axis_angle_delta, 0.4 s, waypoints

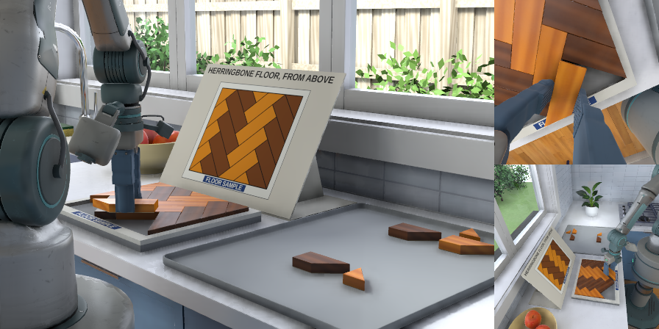R 296 352 53, -1 -1 -100, -53 -85 1, 39. Base. Camera -115 -853 379, 47 86 -20, 88 -48 -1

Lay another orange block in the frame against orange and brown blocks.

position: 0.0 0.0 -1.4; rotation: 0.21 -0.98 0.02 0.6; gripper: 3.5
base: 0.0 0.0 0.0
